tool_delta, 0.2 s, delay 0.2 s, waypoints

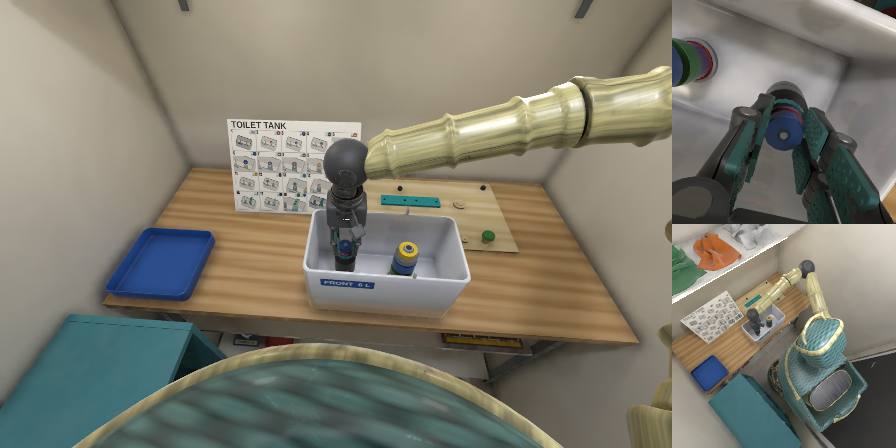R 23 529 399, 1 100 0, -100 1 3, 29. Base. Camera 703, 0 75 66, 100 0 0

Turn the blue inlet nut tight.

R500500500500500597490 B500500500
